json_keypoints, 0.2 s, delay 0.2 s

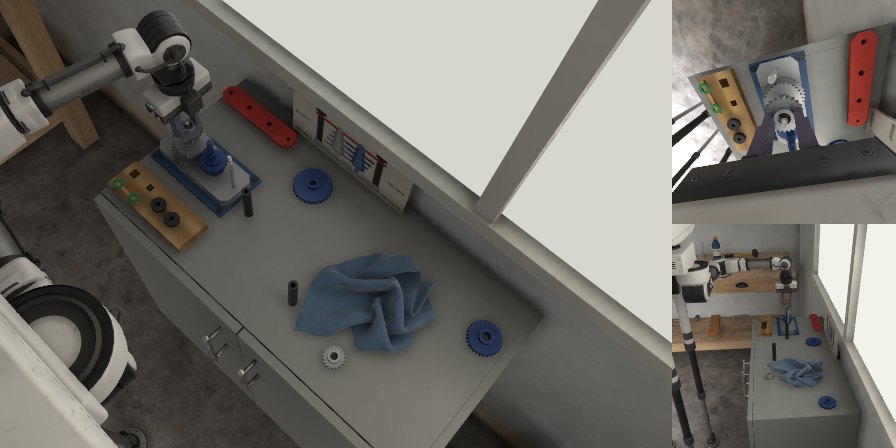R 638 308 130, 1 0 -100, 100 2 1, 27. Base. Camera 292 -294 1081, 37 25 -90, 67 -73 7
{"arm": {"points": [636.9, 307.6, 249.8, 614.2, 307.3, 129.6, 661.6, 308.1, 130.0]}, "base": [0.0, 0.0, 0.000]}

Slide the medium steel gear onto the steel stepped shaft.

{"arm": {"points": [636.8, 308.4, 243.4, 628.0, 308.6, 123.3, 648.0, 308.9, 123.5]}}
